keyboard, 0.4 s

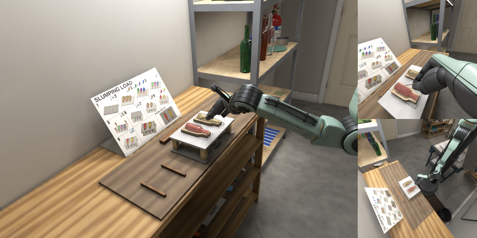R 75 511 885, -60 75 28, 40 -2 91, 0, tips 20 50 149, 23 61 150, 8 53 79, -13 50 70. Base. Camera 697, -5 50 86, 100 10 0

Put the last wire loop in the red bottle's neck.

> d28 f32 s32 i7 e15 j11
